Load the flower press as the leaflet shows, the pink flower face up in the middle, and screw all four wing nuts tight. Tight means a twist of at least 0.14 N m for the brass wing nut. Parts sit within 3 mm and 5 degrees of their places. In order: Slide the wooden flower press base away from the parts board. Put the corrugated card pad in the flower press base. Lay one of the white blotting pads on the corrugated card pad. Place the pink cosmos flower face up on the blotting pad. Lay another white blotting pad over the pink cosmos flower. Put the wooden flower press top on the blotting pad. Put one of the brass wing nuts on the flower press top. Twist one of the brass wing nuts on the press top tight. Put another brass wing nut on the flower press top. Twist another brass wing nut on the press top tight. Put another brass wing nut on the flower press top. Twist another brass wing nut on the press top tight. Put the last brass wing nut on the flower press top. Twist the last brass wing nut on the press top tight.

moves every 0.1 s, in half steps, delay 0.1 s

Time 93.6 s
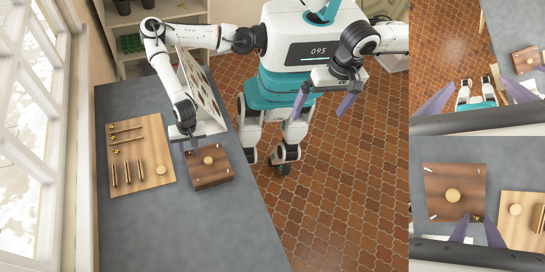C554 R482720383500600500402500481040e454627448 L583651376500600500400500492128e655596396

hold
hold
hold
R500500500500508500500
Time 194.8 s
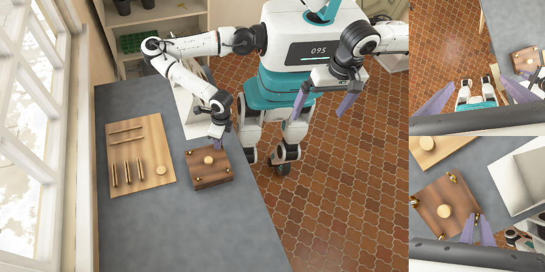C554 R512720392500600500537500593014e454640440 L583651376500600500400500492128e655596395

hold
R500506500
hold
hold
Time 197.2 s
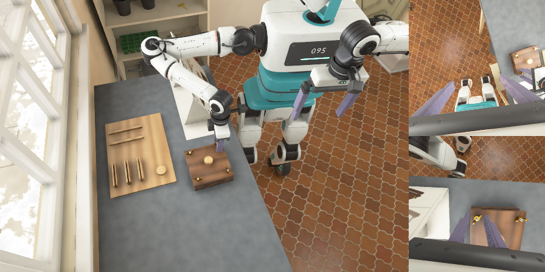C554 R511719392500600500528500404040e454640440 L583651376500600500400500492128e655596395

R500500500500384500500
R500500500500382500500
R499500502500382500500
R499500502500384500500
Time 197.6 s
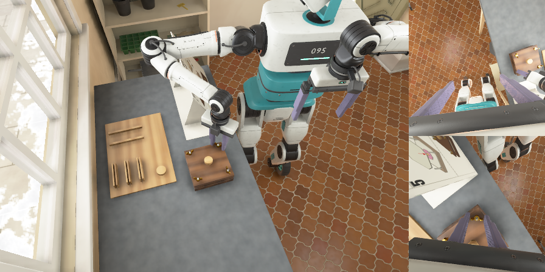C554 R511719392500600500592500461040e454640440 L583651376500600500400500492128e655596395

R500500500500392500500
R500500500499432502500
R500500500499476502460
hold
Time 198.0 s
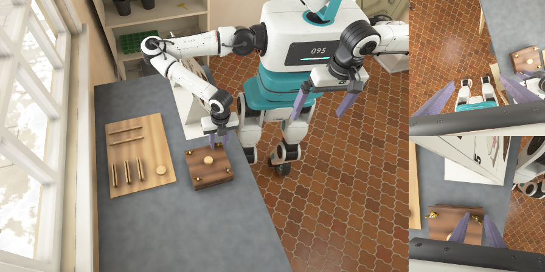C554 R511719393500600500597500523040e454640440 L583651376500600500400500492128e655596395

hold
hold
hold
hold
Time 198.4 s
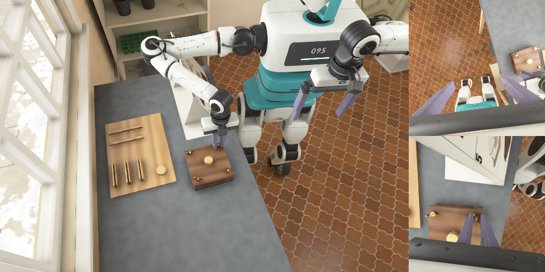C554 R512719392500600500597500523013e454640440 L583651376500600500400500492128e655596395

hold
R498500501502500501500
R498500501502508501500
R498502501500550500500
R498502501500594500500
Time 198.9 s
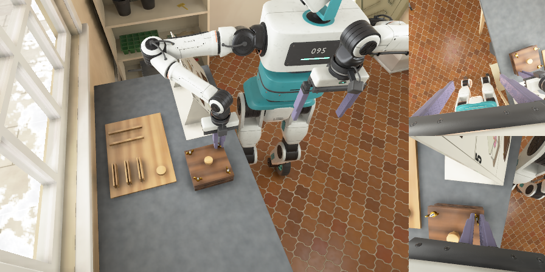C554 R512719392500600500598500520013e454640440 L583651376500600500400500492128e655596395

R498502501502612501500
R498502501502618501500
R498502501500618500500
R498502501500618500500
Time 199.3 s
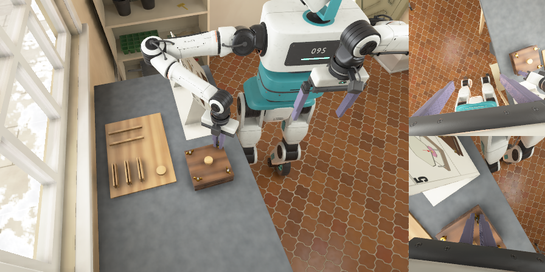C554 R512719392500600500584500446013e454640440 L583651376500600500400500492128e655596395

R498502501502618501500
R498504501502618501500
R498504501500618500500
R498504501500618500500
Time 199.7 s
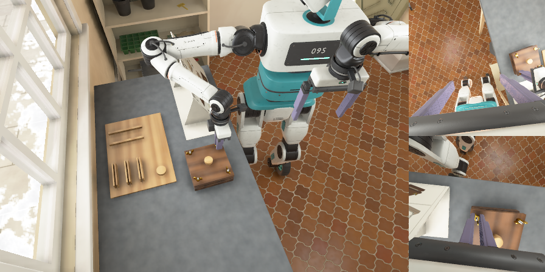C554 R512719392500600500512500401013e454640440 L583651376500600500400500492128e655596395

R498504501500618500500
R498504501500620500500
R498504501500620500500
R498504501500618500500
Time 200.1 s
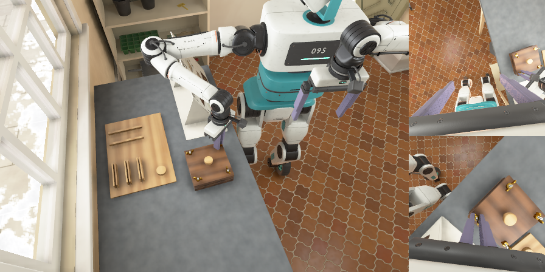C554 R512720392500600500430500429013e454640440 L583651376500600500400500492128e655596395

R498504501500618500500
R498504501500618500500
R498504501500618500500
R498504501500618500500
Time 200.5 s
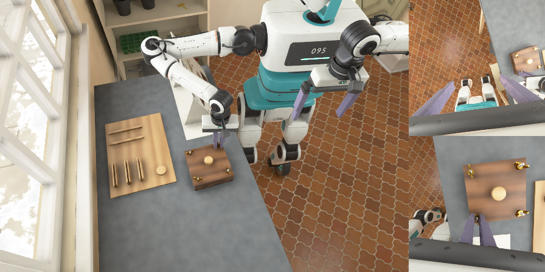C554 R512720392500600500400500509013e454640440 L583651376500600500400500492128e655596395

R498504501500618500500
R498504501500618500500
R498504501500618500500
R498504501500618500500
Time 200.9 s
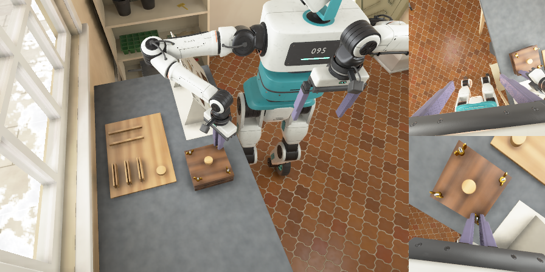C554 R512720392500600500444500583013e454640440 L583651376500600500400500492128e655596395

R498504501502618501500
R498504501502610501500
R498504501500570500500
R498504501500526500500
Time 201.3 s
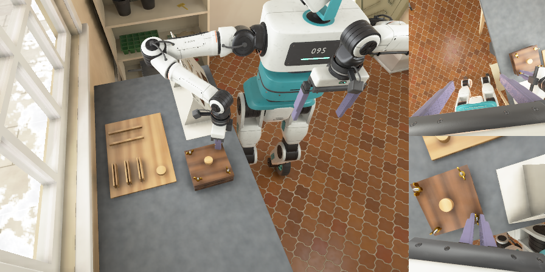C554 R512720392500600500526500596013e454641440 L583651376500600500400500492128e655596395

hold
hold
R498504501500500500527
hold
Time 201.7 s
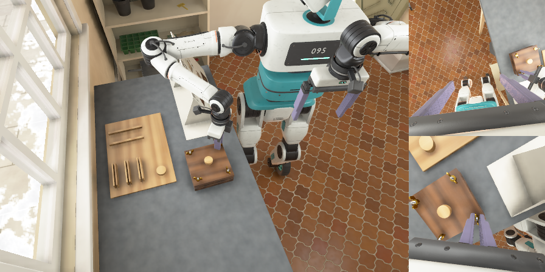C554 R512720392500600500537500593013e454640440 L583651376500600500400500492128e655596395

hold
hold
R501498498500492500500
R502498501500452500500
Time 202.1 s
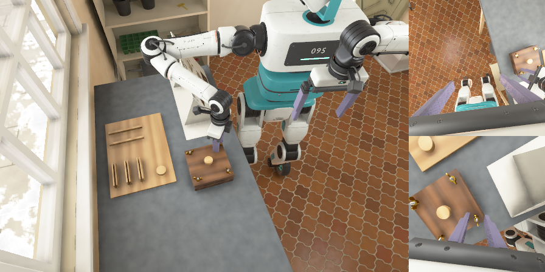C554 R511720393500600500537500593040e454640440 L583651376500600500400500492128e655596395

R502498501500408500500
R500500500500388500500
R501500498500386500500
R500500500500386500500
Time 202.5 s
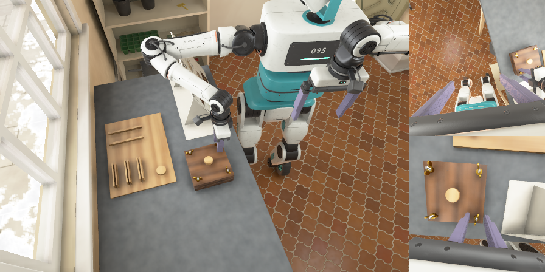C554 R511720393500600500470500595040e454640440 L583651376500600500400500492128e655596395

R500500500500384500500
R500500500500384500500
R500500500500384500500
R500500500500386500500
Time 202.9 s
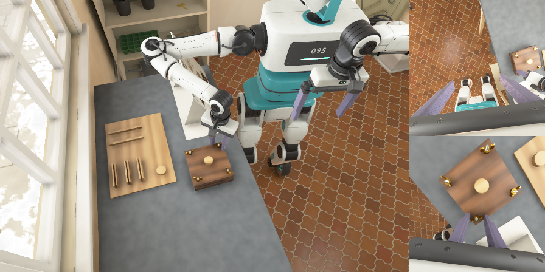C554 R511720393500600500408500539040e454641440 L583651376500600500400500492128e655596395

R500500500500386500500
R500500500500384500500
R500500500500392500500
R500500500500434500500
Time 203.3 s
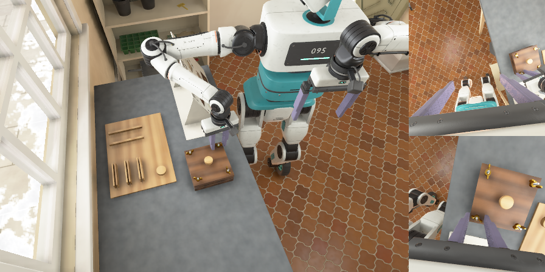C554 R511720393500600500411500455040e454641440 L583651376500600500400500492128e655596395

R500500500500476500460
hold
hold
hold
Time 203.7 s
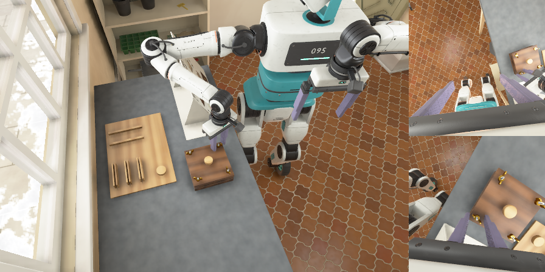C554 R511720393500600500422500438032e454641440 L583651376500600500400500492128e655596395

hold
hold
R501500498500510500500
R501500498500550500500
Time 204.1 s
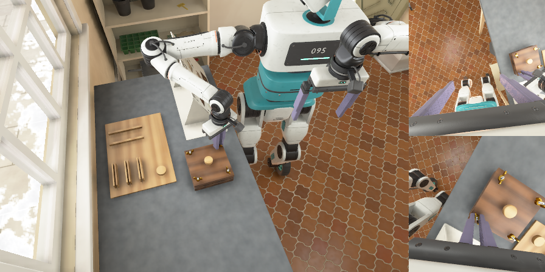C554 R511720393500600500421500439013e454640440 L583651376500600500400500492128e655596395

R501502498500592500500
R501502498500610500500
R499502498500614500500
R499502498500616500500
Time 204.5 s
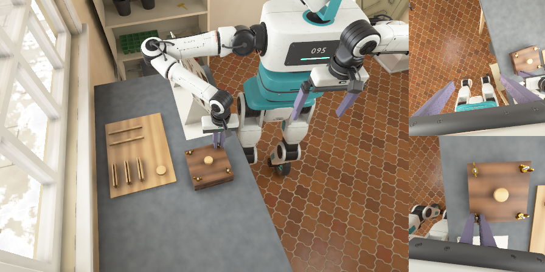C554 R512720393500600500400500501013e454641440 L583651376500600500400500492128e655596395

R499502498499616502500
R497502497499616502500
R496502499499616502500
R496502499499616502500
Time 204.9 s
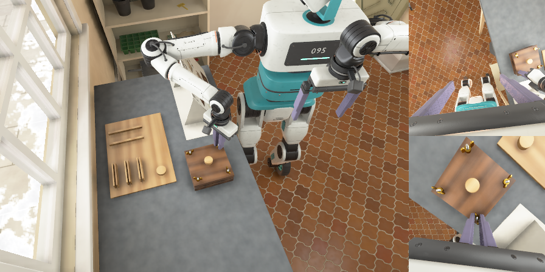C554 R512720393500600500437500577013e454641440 L583651376500600500400500492128e655596395

R496502499499616502500
R496502499499616502500
R496502501499608502500
R496502501500568500500
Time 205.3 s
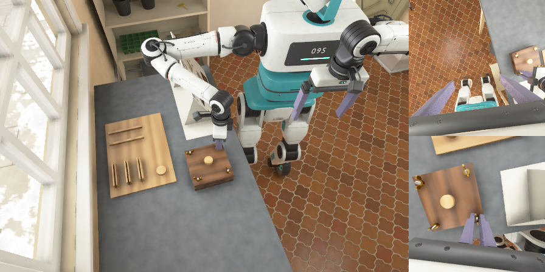C554 R512720392500600500518500598013e454641440 L583651376500600500400500492128e655596395

hold
R495502503501504502500
hold
hold
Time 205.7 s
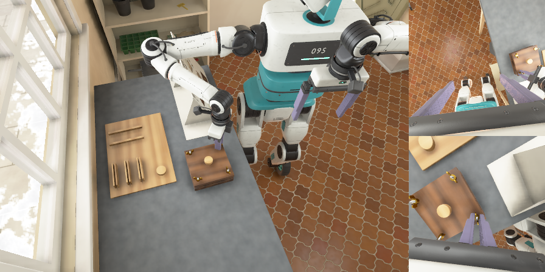C554 R512720392500600500537500593013e454641440 L583651376500600500400500492128e655596395

R495502503501500502527
hold
hold
hold
hold
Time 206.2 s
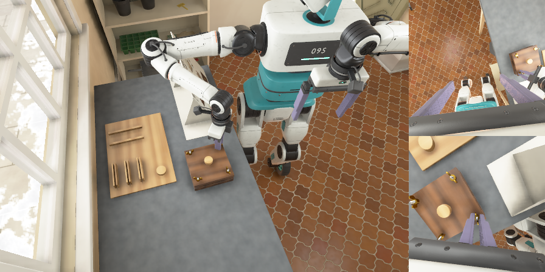C554 R512720392500600500537500593013e454641440 L583651376500600500400500492128e655596395

hold
R500500500500492500500
R500500500500452500500
R500500500500408500500
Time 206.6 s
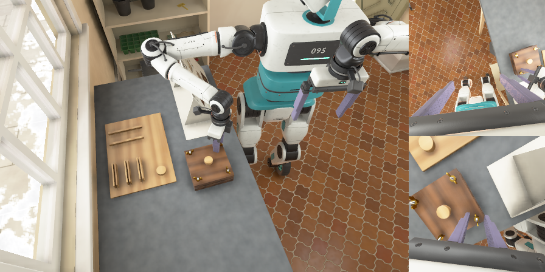C554 R511720393500600500535500594040e454641440 L583651376500600500400500492128e655596395

R502500501500388500500
R502498501500384500500
R500498500500384500500
R500500500500386500500
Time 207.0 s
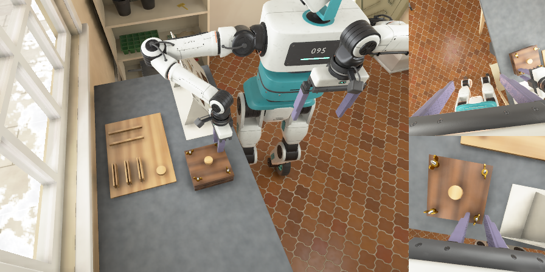C554 R512720393500600500460500592040e454641440 L583651376500600500400500492128e655596395

R500500500500386500500
R500500500500384500500
R500500500500384500500
R500500500500386500500
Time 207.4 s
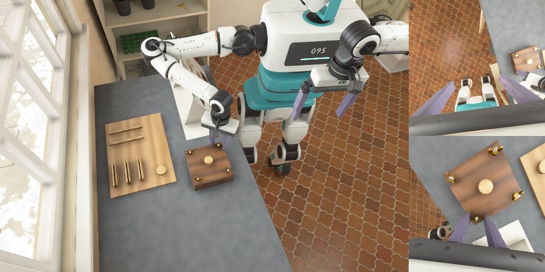C554 R511720393500600500404500528040e454641440 L583651376500600500400500492128e655596395

R500500500502386501500
R500500500502392501500
R501500498500432500500
R500500500500476500460
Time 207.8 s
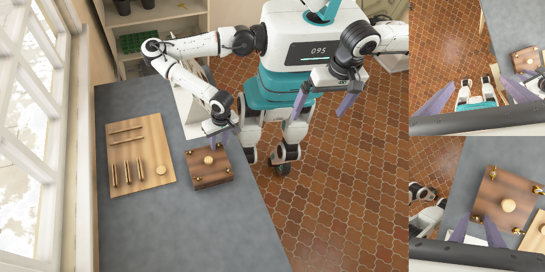C554 R512720393500600500415500447040e454641440 L583651376500600500400500492128e655596395

hold
hold
hold
hold
